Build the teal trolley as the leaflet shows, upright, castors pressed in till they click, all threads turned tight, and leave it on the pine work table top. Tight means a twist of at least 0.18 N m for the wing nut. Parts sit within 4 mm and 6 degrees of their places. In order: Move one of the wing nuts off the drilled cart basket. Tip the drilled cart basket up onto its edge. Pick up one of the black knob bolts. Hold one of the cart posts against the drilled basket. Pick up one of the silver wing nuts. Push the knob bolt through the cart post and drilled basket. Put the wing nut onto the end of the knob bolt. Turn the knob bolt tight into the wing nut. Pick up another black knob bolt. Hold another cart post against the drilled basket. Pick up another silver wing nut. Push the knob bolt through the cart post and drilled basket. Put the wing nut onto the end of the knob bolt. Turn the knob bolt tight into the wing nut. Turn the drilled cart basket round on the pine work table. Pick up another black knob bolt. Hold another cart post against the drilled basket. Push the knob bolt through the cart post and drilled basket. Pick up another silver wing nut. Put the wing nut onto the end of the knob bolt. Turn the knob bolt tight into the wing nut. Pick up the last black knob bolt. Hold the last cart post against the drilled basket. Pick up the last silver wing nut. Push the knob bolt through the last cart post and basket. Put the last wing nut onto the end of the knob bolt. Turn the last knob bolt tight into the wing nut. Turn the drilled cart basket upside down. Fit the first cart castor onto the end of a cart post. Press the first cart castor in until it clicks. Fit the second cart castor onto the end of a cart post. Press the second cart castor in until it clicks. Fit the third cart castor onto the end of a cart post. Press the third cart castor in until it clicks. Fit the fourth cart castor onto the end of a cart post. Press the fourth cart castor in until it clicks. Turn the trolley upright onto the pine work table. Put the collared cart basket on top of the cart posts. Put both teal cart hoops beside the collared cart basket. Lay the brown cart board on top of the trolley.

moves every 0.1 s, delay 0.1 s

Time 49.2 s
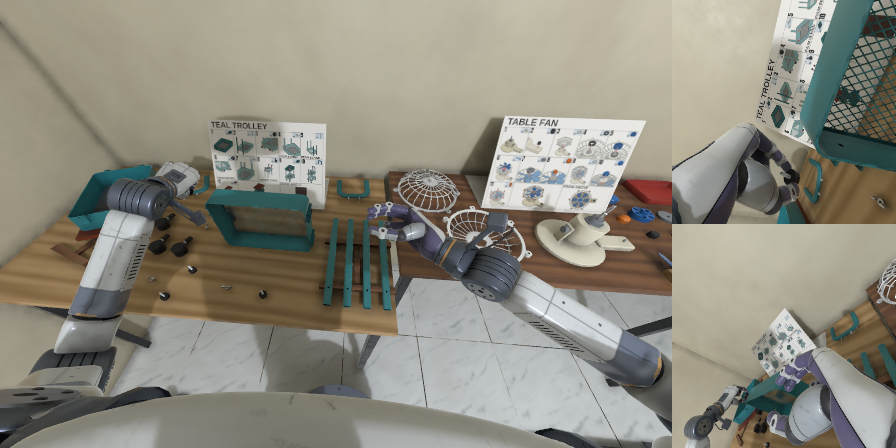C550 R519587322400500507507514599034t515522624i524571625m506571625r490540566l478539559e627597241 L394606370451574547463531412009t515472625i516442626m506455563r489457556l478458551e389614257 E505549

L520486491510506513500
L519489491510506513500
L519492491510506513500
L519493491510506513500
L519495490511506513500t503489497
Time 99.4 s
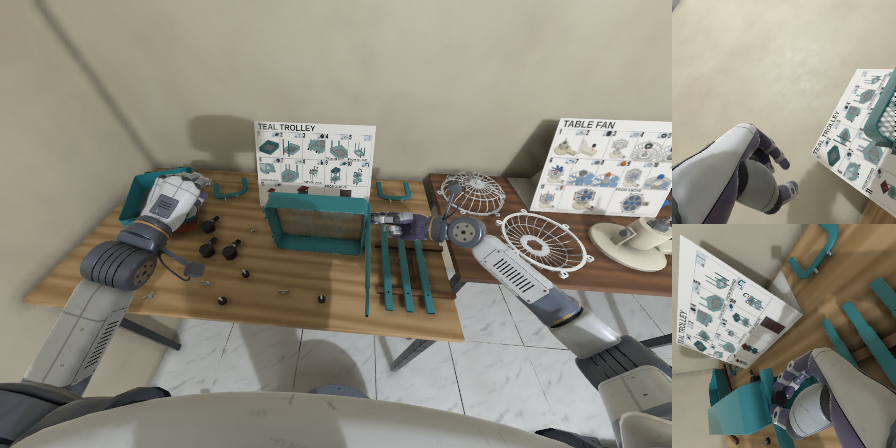C550 R527616350400501508506571571014t515531624i524560625m506560625r490543556l478542551e615605257 L420588347492549587457577453008t515470624i516437625m506456574r490459566l479461560e387615223 E505549

L467517499489489490500
L468517497490489490500
L468518496490489490500
L468519495490490490500
L468519494490490490500
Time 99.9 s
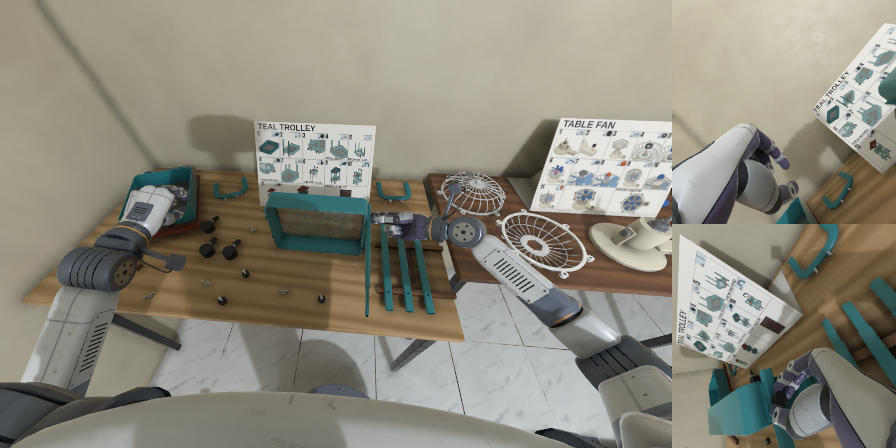C550 R527616350400501508506571571014t515531624i524560625m506560625r490543556l478542551e615605257 L401599345487568572486570430008t515470624i516437625m506456574r490459566l479461560e392618220 E505549

L468520492490490489500
L469520490490490489500
L470521489490490489500
L471521488491491488500
L472521486491491488500
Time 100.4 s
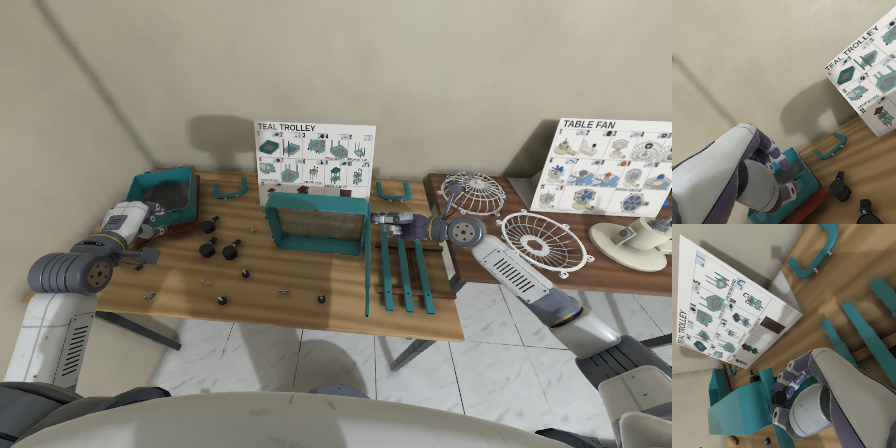C550 R527616350400501508506571571014t515531624i524560625m506560625r490543556l478542551e615605257 L386609340491581557510558419008t515470624i516437625m506456574r490459566l479461560e393618217 E505549

L473522484491491488500
L474523482491491487500
L476522482492492486500
L478521480492493486500
L481521479492493486500
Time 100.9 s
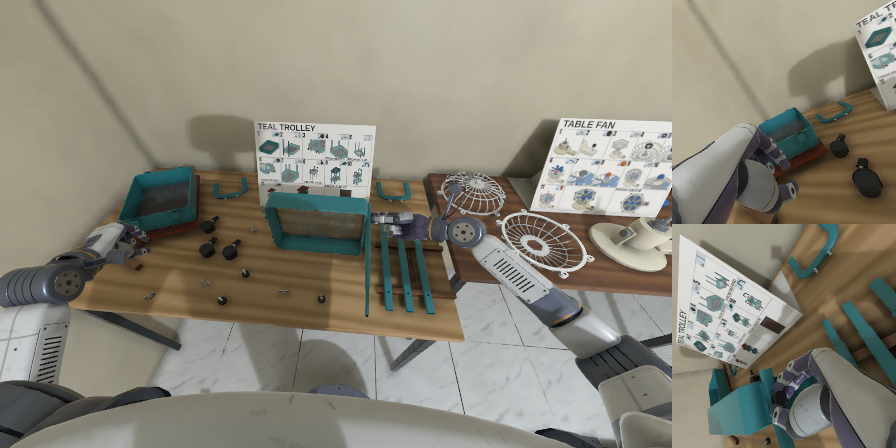C550 R527616350400501508506571571014t515531624i524560625m506560625r490543556l478542551e615605257 L372622330505590543536539415008t515470624i516437625m506456574r490459566l479461560e393617213 E505549

L485519478493494486500
L487518476494495485500
L490516475495496485500
L493514475496497485500
L496512477498498485500
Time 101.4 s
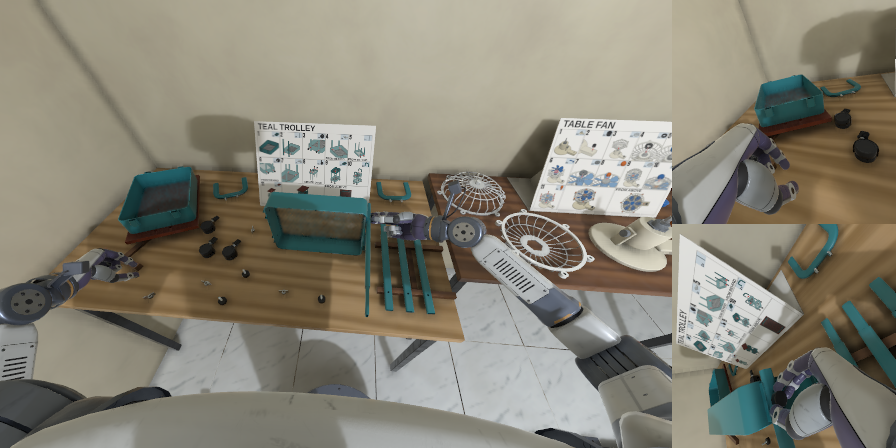C550 R527616350400501508506571571014t515531624i524560625m506560625r490543556l478542551e615605257 L365632317526591533553516416008t515470624i516437625m506456574r490459566l479461560e393615207 E505549

L498512480499498487500
L500514486499499491500
L501515492499500495500
L500513496
L500509499500500499500
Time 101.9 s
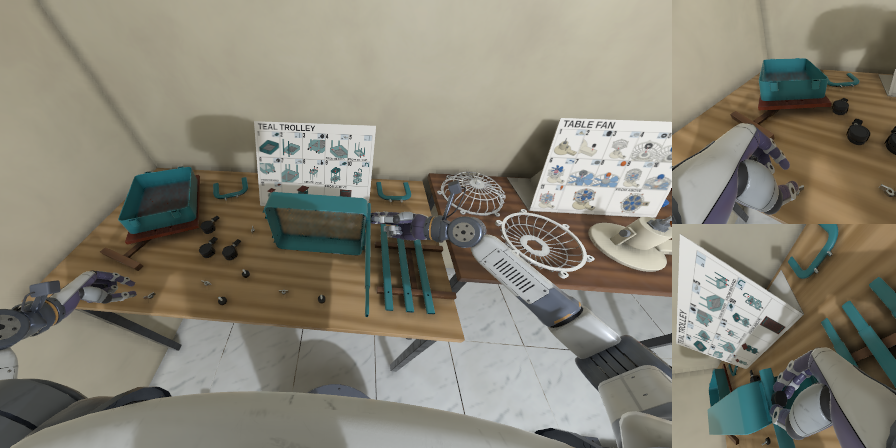C550 R527616350400501508506571571014t515531624i524560625m506560625r490543556l478542551e615605257 L365639308543584532557503418008t515470624i516437625m506456574r490459566l479461560e397615202 E505549

hold
hold
L499500500
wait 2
L500502500
L500505500
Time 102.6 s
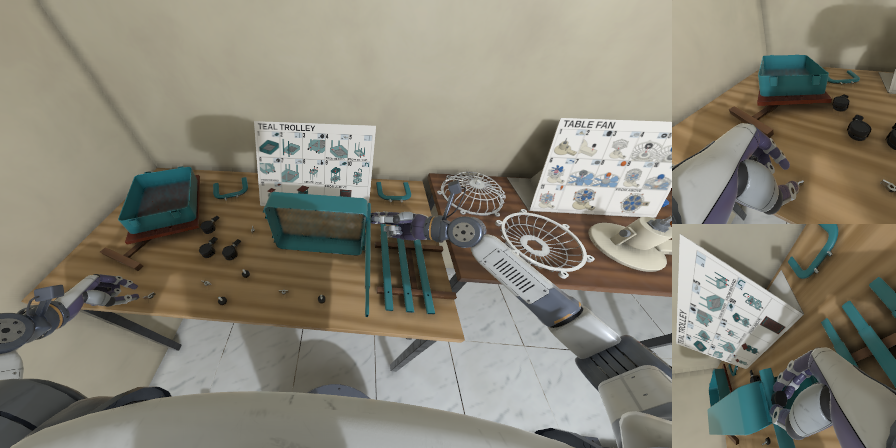C550 R527616350400501508506571571014t515531624i524560625m506560625r490543556l478542551e615605257 L365641308544584532557502418008t515470624i516437625m506456574r490459566l479461560e398615202 E505549

L500508500
L500511500
L500512500
L500513500
L500513500
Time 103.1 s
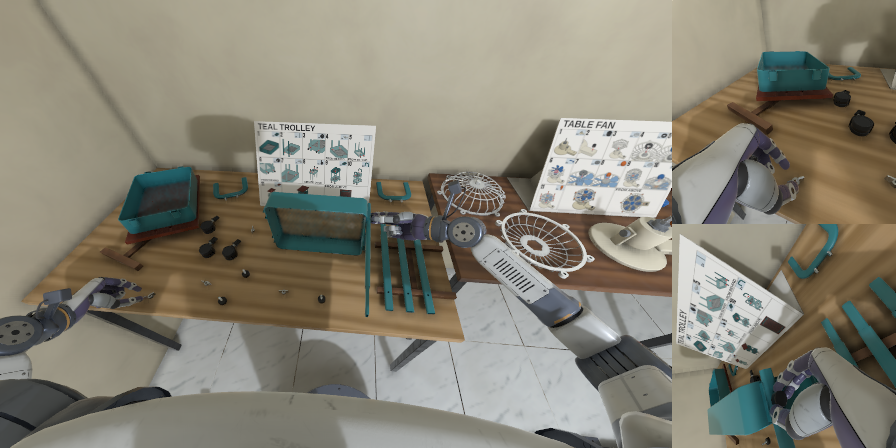C550 R527616350400501508506571571014t515531624i524560625m506560625r490543556l478542551e615605257 L365646308544584532557502418008t515470624i516437625m506456574r490459566l479461560e399617202 E505549

L500512500
L500509500
L500506500
hold
hold
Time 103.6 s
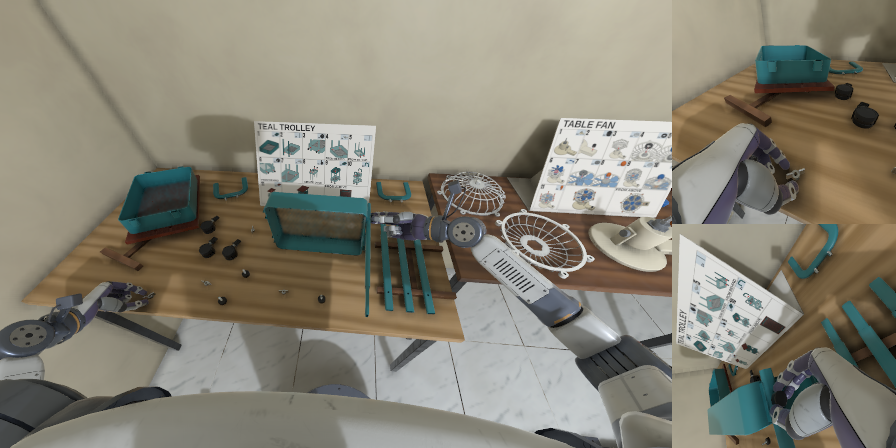C550 R527616350400501508506571571014t515531624i524560625m506560625r490543556l478542551e615605257 L365651308544584532557502418008t515470624i516437625m506456574r490459566l479461560e400618203 E505549

Lt500495500i500504500
hold
Lt499495500i500504500
Lt499496500i500504500
Lt500496500i501504500
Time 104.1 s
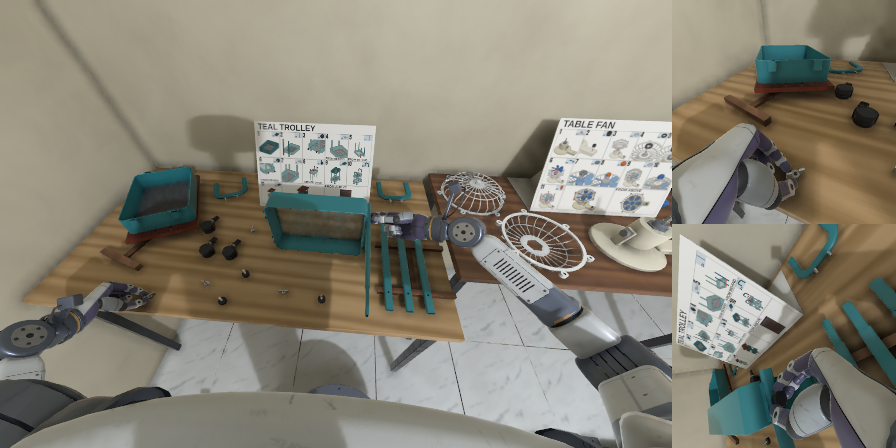C550 R527616350400501508506571571014t515531624i524560625m506560625r490543556l478542551e615605257 L365651308544584532557502418001t515465624i516441625m506456574r490459566l479461560e400618203 E505549

Lt500495500i501504500
Lt500495500i501504500
Lt500495500i500504500
Lt500498499i500502499
Lt500494497i501507497m500500498r500500498l500500498
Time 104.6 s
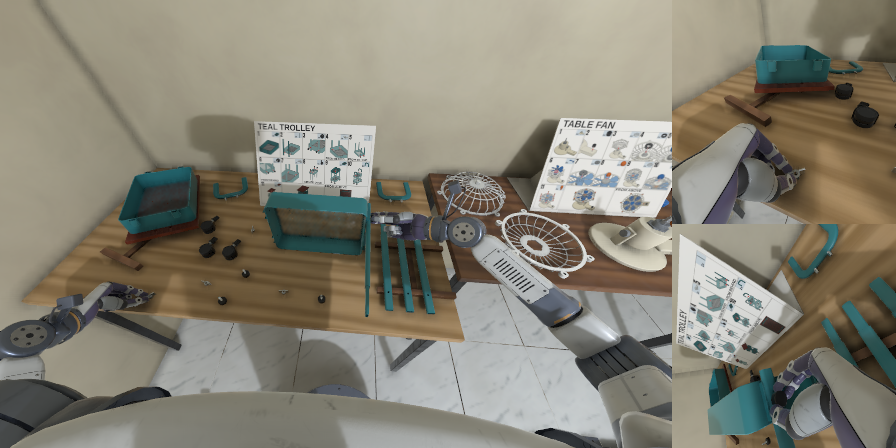C550 R527616350400501508506571571014t515531624i524560625m506560625r490543556l478542551e615605257 L365651308544584532557502418000t515460625i516445626m506456574r490459566l479461560e400618203 E505549

Lt500492496i501508496m500500497r500500497l501500497
Lt501492497m500500497
Lt501494498i501505498m500500497r500500497l501500497
Lt501496499i501503499m500500497r500500497
Lm500500497
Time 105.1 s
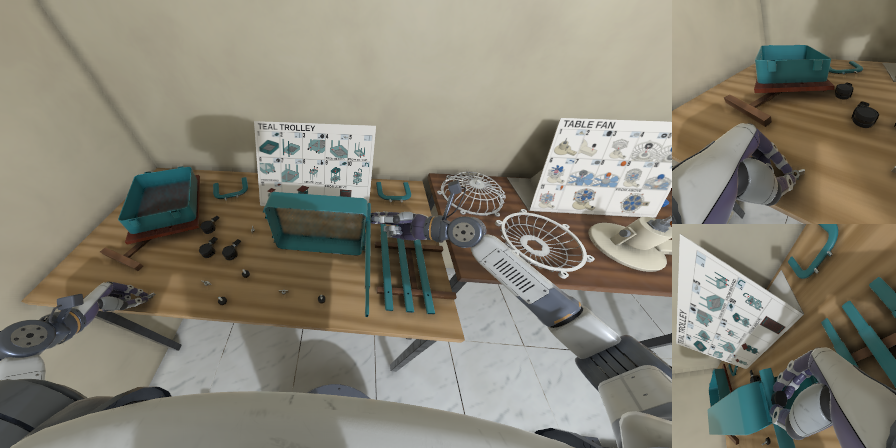C550 R527616350400501508506571571014t515531624i524560625m506560625r490543556l478542551e615605257 L365651308544584532557502418000t515460624i517446625m506456570r490460562l479461556e400618203 E505549

Lr500499498l500499499
L499497500i500504499
L500493500
L501488500
L503483500499500499500
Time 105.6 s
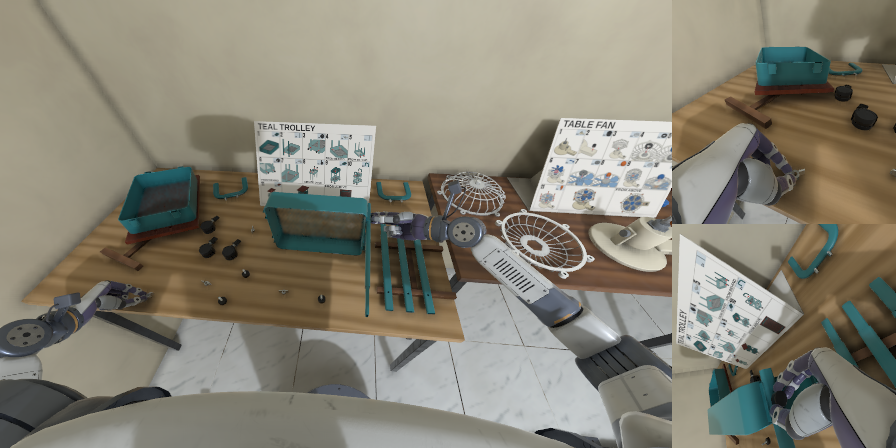C550 R527616350400501508506571571014t515531624i524560625m506560625r490543556l478542551e615605257 L365648308544584532557502418000t515460624i516446625m506456568r490459560l479460555e400617202 E505549

L508475501498500497500
L515469502498499496500
L524465502497499494500
L530461504495498491500
L534460506495498490500t501494498i501506498m500500499
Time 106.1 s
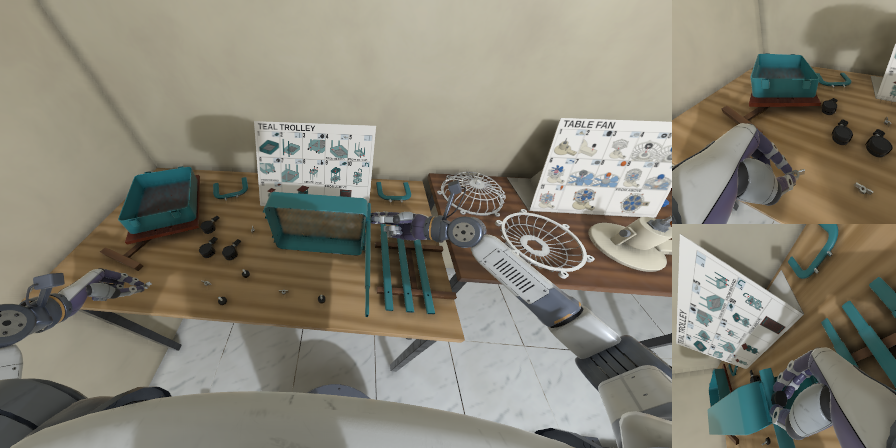C550 R527616350400501508506571571014t515531624i524560625m506560625r490543556l478542551e615605257 L375631309551581529558492419000t515460624i516446625m506456568r490459560l479460555e395614202 E505549

L536462507495498490500t501493498i501507498r500499499l500499499
L537465509495497489500i501508498m500499498r500499498l500499498
L539468512495497488500t501492497m500500497r500499497
L541473515494497488500i502508497m500500497l500499498
L543476518494496487500m500500498r499499498
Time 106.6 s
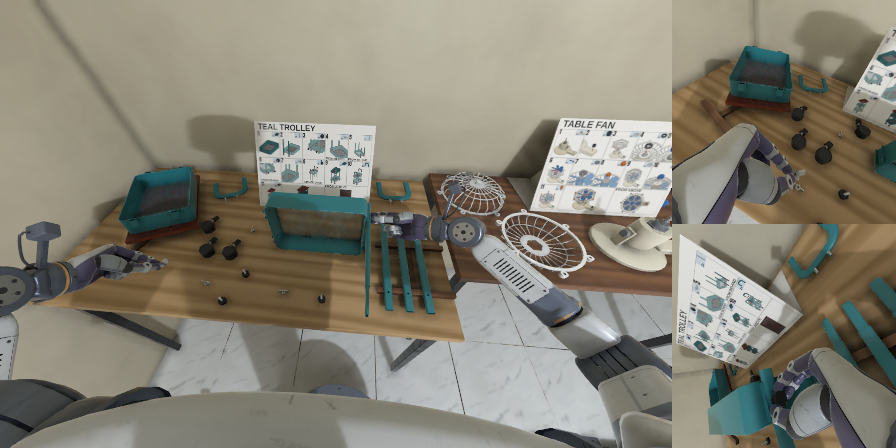C550 R527616350400501508506571571014t515531624i524560625m506560625r490543556l478542551e615605257 L394614314563573525559475423000t515460624i516446626m506456565r490458558l479459553e389612208 E505549

L544481521495495486500
L544486523496495486500
L545490525496495485500
L546492525496495484500
L547492524497496484500
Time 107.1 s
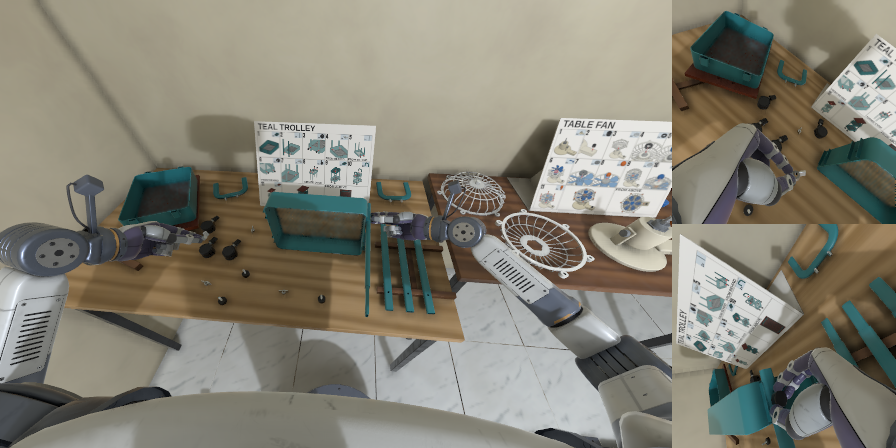C550 R527616350400501508506571571014t515531624i524560625m506560625r490543556l478542551e615605257 L422604327580555526556451433000t515460624i517447625m506456564r490457557l478458552e383612229 E505549

L547491521497496484500
L548490517497496483500
L549489513498496483500
L550489509498497482500
L550490506497497482500t501493498i500506497m500499499r500500499l500500499
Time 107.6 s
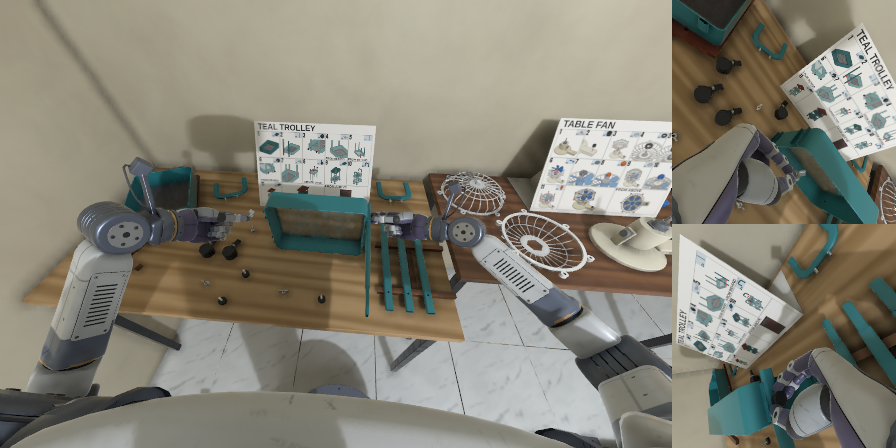C550 R527616350400501508506571571014t515531624i524560625m506560625r490543556l478542551e615605257 L447599336590532530544434439000t515460624i517447625m506456564r490457557l478458552e389617243 E505549

L551495503497498482500t501494499i500505498
L551501500498498482500t501496499i500503499m500500501r500501501l501501501
L550508499497498483500m500501503r500501503l501501502
L549515499497498483500i500505499m500501504l501501503
L547522499497497484500t501497499r500500502
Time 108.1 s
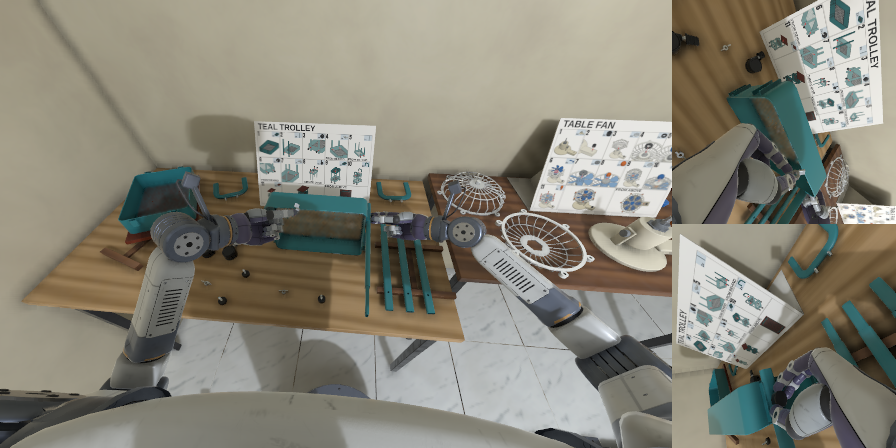C550 R527616350400501508506571571014t515531624i524560625m506560625r490543556l478542551e615605257 L475598337595503533521420444000t515460624i517445625m506456565r490458558l479459553e408628248 E505549

L547527499496497484500t501496499i501506498
L544531500497498485500t501494499e533511476
L543533501497498486500t501493498i501506498m500500499r500500499l500500499e513504483
L536530504497498489500t501492497i501507497m500500498e504501493
L528524507498499491500t501491497i501508497m500500497r500499498l500499498e502500502
